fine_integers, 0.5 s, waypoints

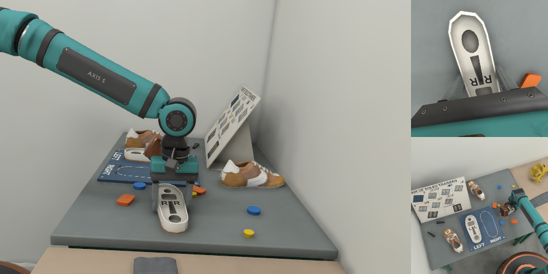R 608 -143 18, 0 0 -100, -100 4 0, 68. Camera 461 -898 394, 27 93 -24, 96 -25 10
60803,-14348,1786,-21801,22579,-44,6825

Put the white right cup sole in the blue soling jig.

60300,-9679,5645,-17808,25865,-18,6666
